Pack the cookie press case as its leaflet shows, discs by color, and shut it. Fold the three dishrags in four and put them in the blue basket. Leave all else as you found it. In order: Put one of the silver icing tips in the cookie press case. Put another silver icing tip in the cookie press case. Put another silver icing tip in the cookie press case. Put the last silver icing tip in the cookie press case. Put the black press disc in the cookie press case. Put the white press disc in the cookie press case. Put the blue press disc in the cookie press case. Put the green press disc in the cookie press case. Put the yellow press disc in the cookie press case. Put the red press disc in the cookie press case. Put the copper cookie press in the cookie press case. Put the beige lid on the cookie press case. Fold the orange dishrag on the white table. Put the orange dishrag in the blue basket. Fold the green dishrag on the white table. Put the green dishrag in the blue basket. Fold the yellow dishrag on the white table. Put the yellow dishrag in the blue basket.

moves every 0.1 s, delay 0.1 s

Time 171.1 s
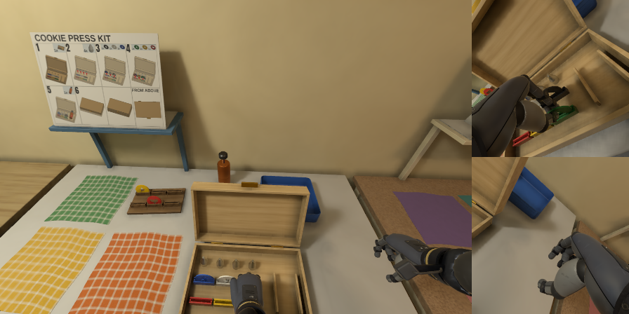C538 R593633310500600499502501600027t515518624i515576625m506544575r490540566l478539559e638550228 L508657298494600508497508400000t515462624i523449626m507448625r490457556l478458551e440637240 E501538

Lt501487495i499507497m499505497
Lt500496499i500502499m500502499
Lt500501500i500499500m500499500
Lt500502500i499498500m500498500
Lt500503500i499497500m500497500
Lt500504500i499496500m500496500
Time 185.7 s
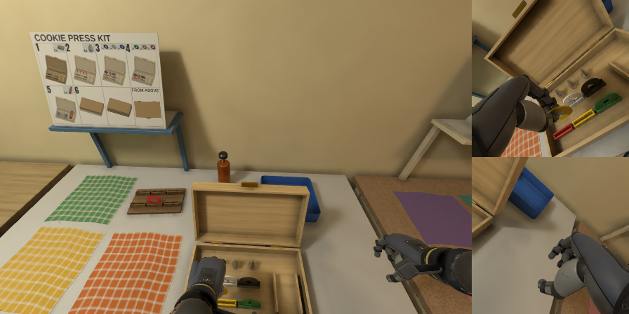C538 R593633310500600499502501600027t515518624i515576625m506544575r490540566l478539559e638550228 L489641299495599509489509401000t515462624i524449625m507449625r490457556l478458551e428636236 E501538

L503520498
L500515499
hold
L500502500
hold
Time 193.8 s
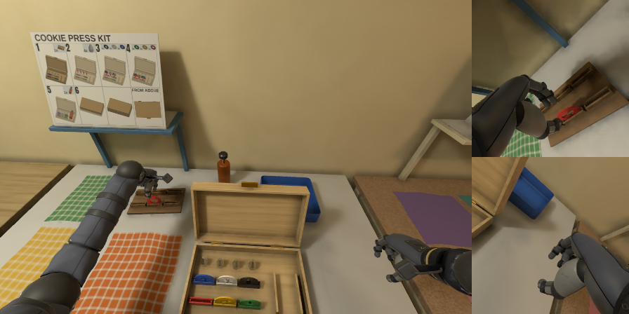C538 R594633311500600499502501600027t515518624i515576625m506544575r490540566l478539559e638550228 L416649385481598499504499400028t515475624i524432626m506432626r490460566l479461559e410613284 E501538

hold
hold
L500501500
L500503501
L501505501
L501506501501500501500
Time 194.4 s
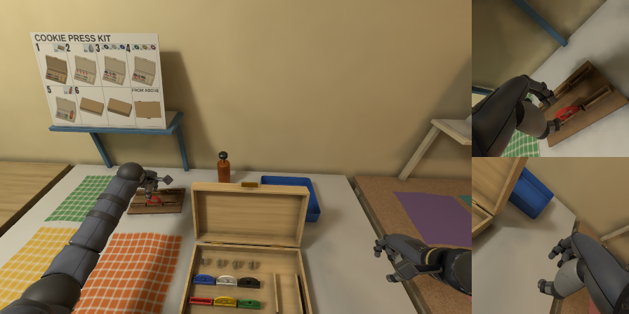C538 R594633311500600499502501600027t515518624i515576625m506544575r490540566l478539559e638550228 L416650385481598499504500400028t515475624i524432626m506432626r490460566l479461559e410614284 E501538

L500508500
L500509499
L500509500
L500508500
L500506500
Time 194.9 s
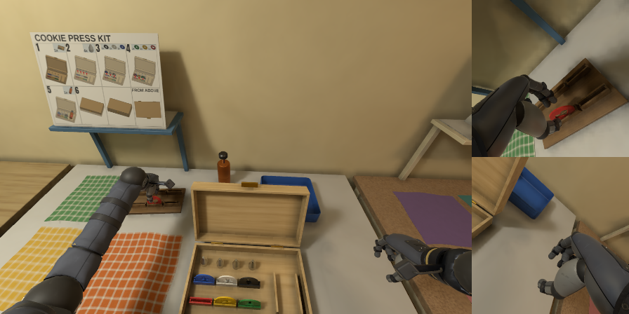C538 R594633310500600499502501600027t515518624i515576625m506544575r490540566l478539559e638550228 L416654386481598500504500400028t515475624i524432626m506432626r490460566l479461559e411615283 E501538

L500504500
hold
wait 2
Lt500495500i500506500m500506500
hold
Lt500495500i500506500m500506500
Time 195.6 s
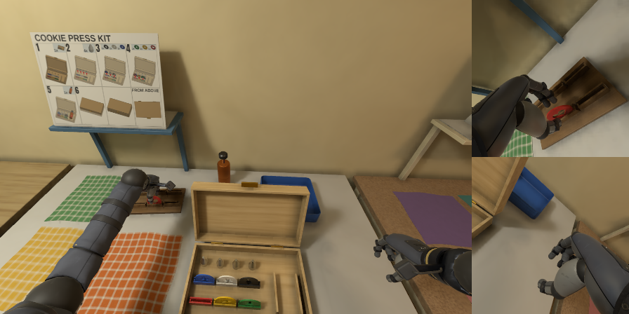C538 R594633310500600499502501600027t515518624i515576625m506544575r490540566l478539559e638550228 L416655386481598500504500400023t515472624i524435626m506435626r490460566l479461559e411615283 E501538

Lt500496500i500506500m500506500
Lt500496500i500506500m500506500
Lt500496500i500506500m500506500
Lt500496500i500507499m500506499
Lt500496500i500506499m500506499
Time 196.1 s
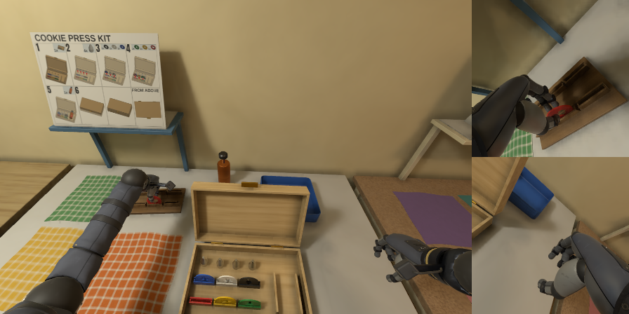C538 R594633310500600499502501600027t515518624i515576625m506544575r490540566l478539559e638550228 L416655386481598500504500400007t515466624i524444626m506444626r490460566l479461559e411615283 E501538

Lt500495500m500505500
Lt500497500
Lt500494498i499502499m500502499r500500499
Lt501488495i498505498m499504496r500500497l500500498
Lt502483493i497507497m499507495l501500497
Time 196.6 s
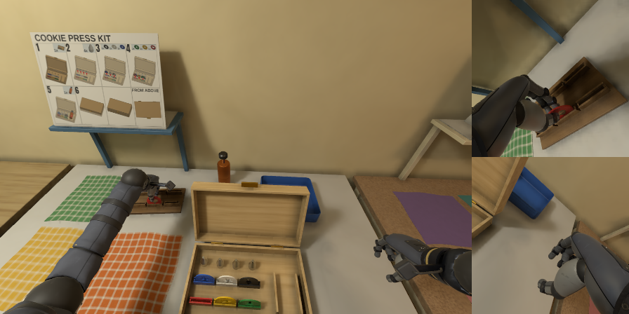C538 R594633311500600499502501600027t515518624i515576625m506544575r490540566l478539559e638550228 L416655386481598500504500400000t515463625i524448625m507448626r490460566l479461559e411615283 E501538

Lr500500497
Li498509497r500500497l501499498
Lr500500497l501500498
Lr500500497l500500498
hold
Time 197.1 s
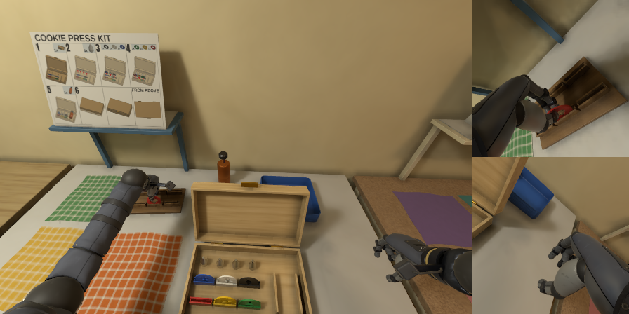C538 R594633311500600499502501600027t515518624i515576625m506544575r490540566l478539559e638550228 L416655386481598500504500400000t515462624i524449625m506448625r490460561l479460555e411615283 E501538

Lr500499497l500500498
hold
Lr500499498l500499498
hold
Lr500499499l500499499
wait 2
L500494500r499499499l500499499
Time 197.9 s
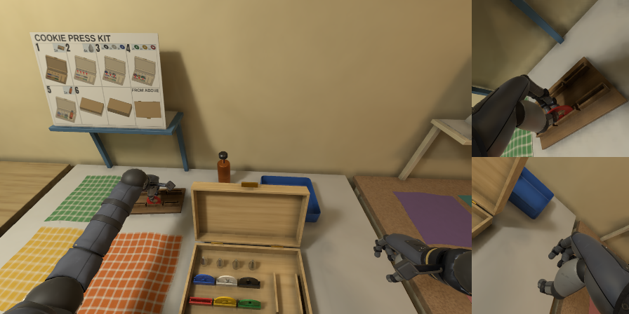C538 R594633310500600499502501600027t515518624i515576625m506544575r490540566l478539559e638550228 L416655386481598500504500400000t515462624i524449625m506448625r490458557l478459552e411615283 E501538

L500488500
L500481499
L500476499
L500470498
L501467494
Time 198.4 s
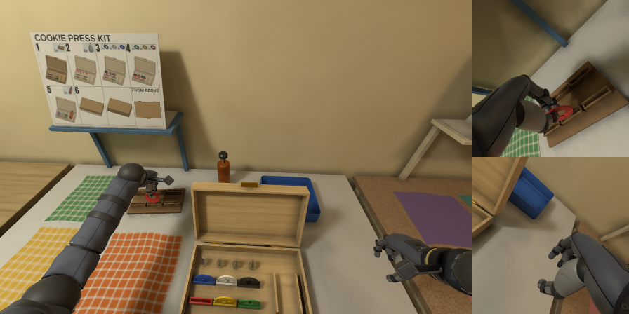C538 R594633311500600499502501600027t515518624i515576625m506544575r490540566l478539559e638550228 L416646385481598500504500400000t515462624i524449625m506448625r490458556l478458551e409613284 E501538

L504471485
L508480476500500500500
L512490469501501500500e488508481
L513496466
L513500466500501500500
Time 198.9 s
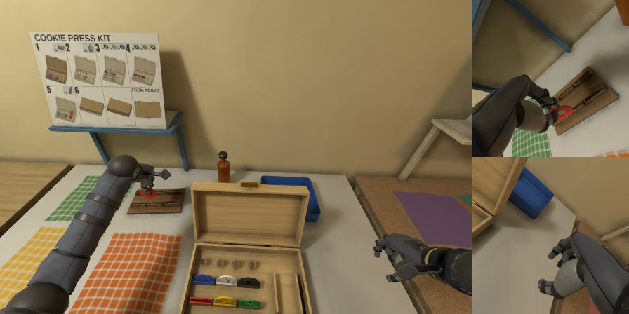C538 R593633310500600499502501600027t515518624i515576625m506544575r490540566l478539559e638550228 L420635374480598501503502400000t515462624i524449625m506448625r490458556l478458551e404615277 E501538

L513500466501501500500
L514500466501502500500
L514500466
L515501467500501500500
L517501468
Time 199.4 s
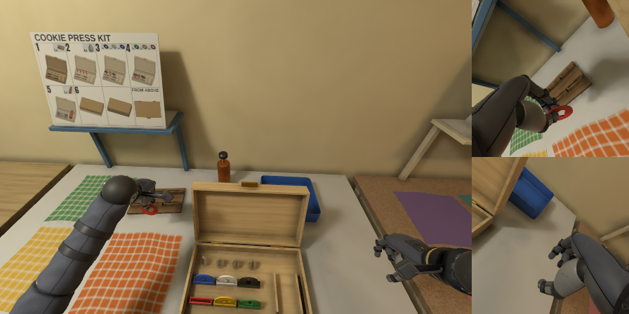C538 R594633311500600499502501600027t515518624i515576625m506544575r490540566l478539559e638550228 L428634355480598504501504400000t515462624i524449625m506448625r490458556l478458551e401620264 E501538

L519501468500501499500
L519501469
L520502470500501500500
L522502471501501500500
L523502472501501500500
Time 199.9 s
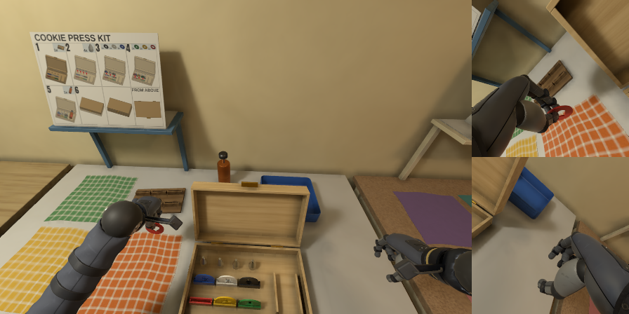C538 R594633311500600499502501600027t515518624i515576625m506544575r490540566l478539559e638550228 L438635338481598506499506400000t515462624i524449625m506448625r490458556l478458551e402625254 E501538

L524502473500501500500
L525502474500501500500
L525503474500501500500
L525503474
L525503473501501500500
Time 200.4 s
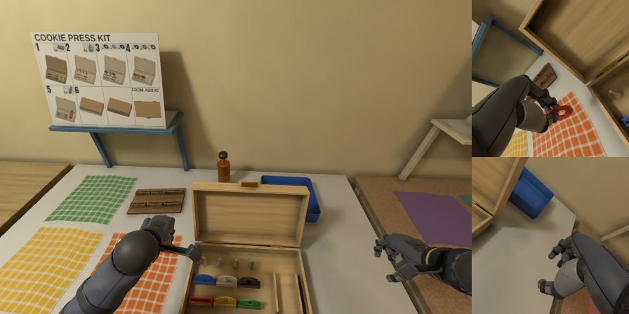C538 R593633310500600499502501600027t515518624i515576625m506544575r490540566l478539559e638550228 L452636323481598507497507400000t515462624i524449625m506448625r490458556l478458551e408629247 E501538

L525502473
L525502474500501500500t501486495i497509496r500499500
L525503474500501500500
L525504474500501500500
L524506475501501500500e512504490
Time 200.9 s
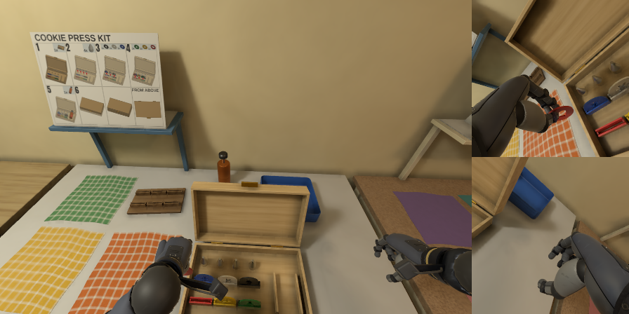C538 R593633310500600499502501600027t515518624i515576625m506544575r490540566l478539559e638550228 L466638308481598509495508400000t515462624i523449625m506448625r490457556l478458551e417633241 E501538

L522510477
L514517484
L507521492
L502519498
L500515500
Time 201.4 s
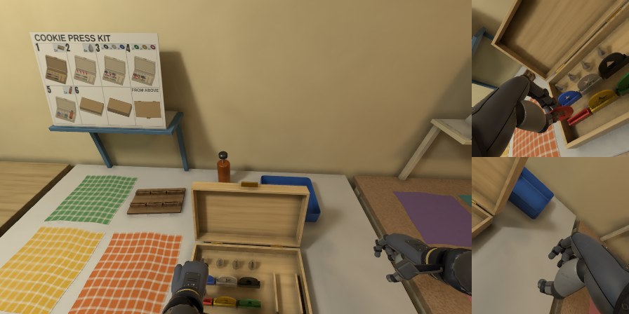C538 R593633311500600499502501600027t515518624i515576625m506544575r490540566l478539559e638550228 L474646300481598510495509401000t515462624i523449625m506448625r490457556l478458551e417634234 E501538

L500508500
hold
hold
hold
L499500500
L499501501
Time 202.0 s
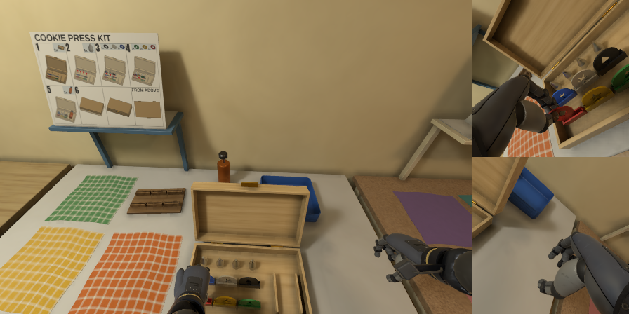C538 R593633311500600499502501600027t515518624i515576625m506544575r490540566l478539559e638550228 L474648300481598510494509401000t515462624i523449625m506448625r490457556l478458551e417633233 E501538

L500502501
L500503501
L500504501500499500500
L500504502
L500504502500499500500
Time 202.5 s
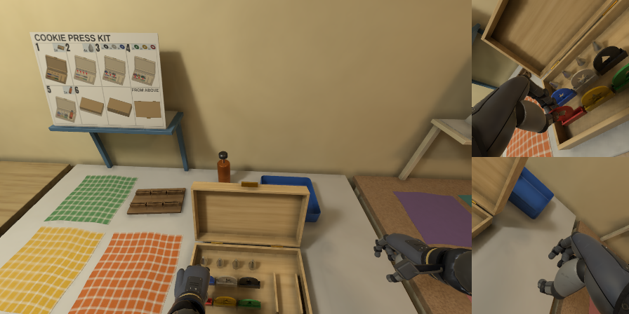C538 R594633311500600499502501600027t515518624i515576625m506544575r490540566l478539559e638550228 L474650300481598510495509401000t515462624i523449625m506448625r490457556l478458551e417633233 E501538

L500505501
L500506500
L500505500
L500505500
L500505500
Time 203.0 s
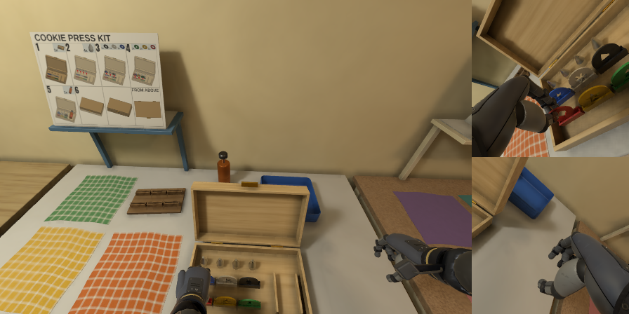C538 R594633311500600499502501600027t515518624i515576625m506544575r490540566l478539559e638550228 L474653301481598510496509400000t515462624i523449625m506448625r490457556l478458551e416633232 E501538

L499505500
L499505500
L500505500
L500504500
L500503500
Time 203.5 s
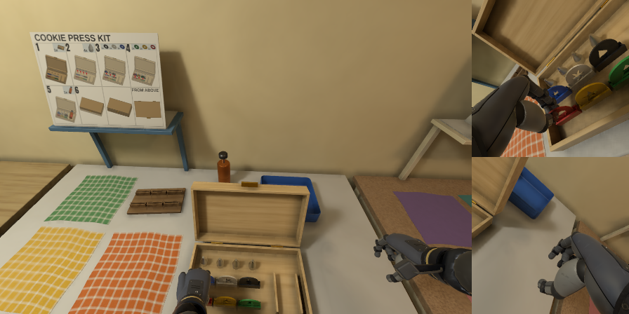C538 R594633311500600499502501600027t515518624i515576625m506544575r490540566l478539559e638550228 L474656301481598510496509400000t515462624i523449625m506448625r490457556l478458551e416633231 E501538

L500503500
hold
L500500500
hold
hold
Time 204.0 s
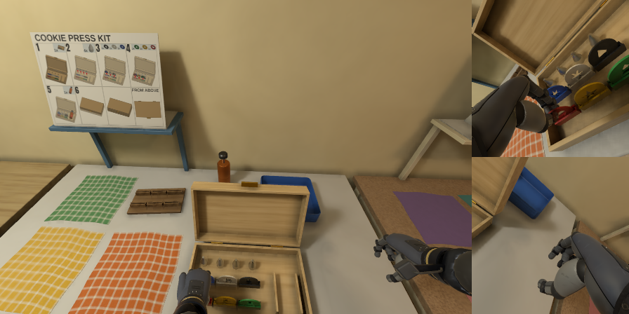C538 R594633311500600499502501600027t515518624i515576625m506544575r490540566l478539559e638550228 L474656301481598510496509401000t515462624i523449625m506448624r490457556l478458551e416633231 E501538

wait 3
Lt502490497i499506497m500505498
Lt500497499i500502499m500501499
Lt500501500i500499500m500499500
Lt500502500i500498500m500498500
Lt500503500i500497500m500497500
Lt500504500i499495500m500495500
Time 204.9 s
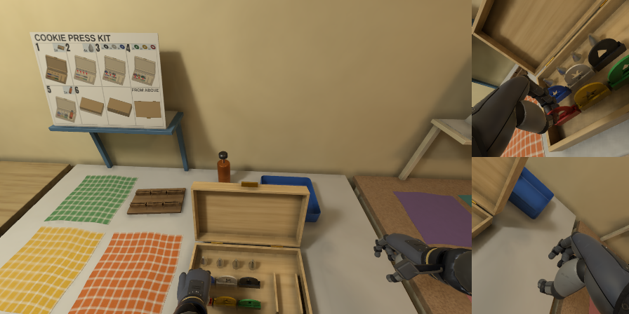C538 R593633311500600499502501600027t515518624i515576625m506544575r490540566l478539559e638550228 L474656301481598510496509400003t515464624i524447625m507446625r490457556l478458551e416633231 E501538

Lt500511500i500486500m500487500r500500503l500501501
Lt500508500i500487500r500502506l501502505
Lm500491500r500501504l500502504
Lr500502506l501501506
hold
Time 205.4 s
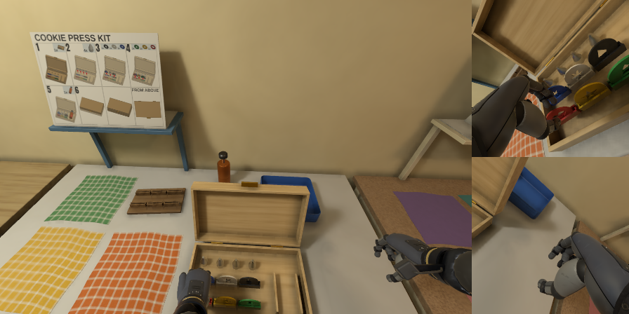C538 R594633311500600499502501600027t515518624i515576625m506544575r490540566l478539559e638550228 L474656301481598510496509401026t515473624i524433625m507432625r490459562l478460556e416633231 E501538

Ll501501504
Lr500500502l500500502
Ll500500501
hold
hold
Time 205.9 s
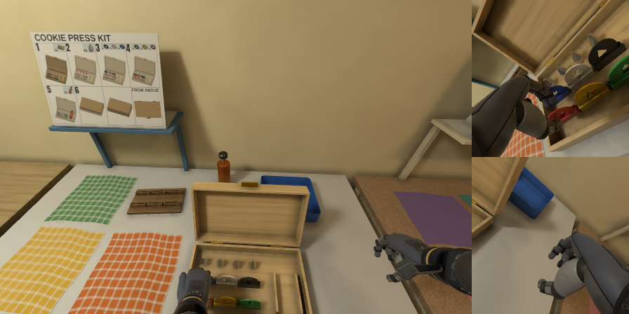C538 R594633311500600499502501600027t515518624i515576625m506544575r490540566l478539559e638550228 L474656301481598510496509401027t515474624i524433625m507432625r490459566l478461560e416633231 E501538

L500499500
L500496500
L500493500
L500489500
L499485500
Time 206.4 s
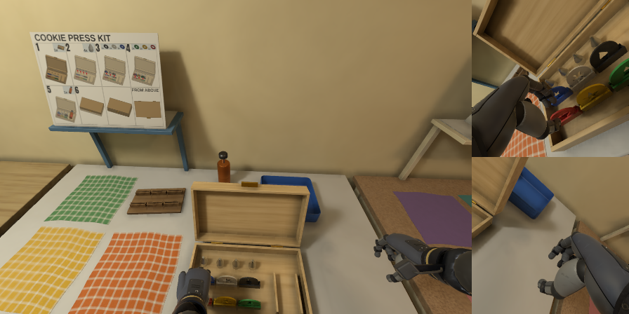C538 R594633311500600499502501600027t515518624i515576625m506544575r490540566l478539559e638550228 L474653301481598510496509401027t515474624i524433625m507432625r490459566l478461560e417633232 E501538

L499481500
L500482500
L500489500
hold
hold
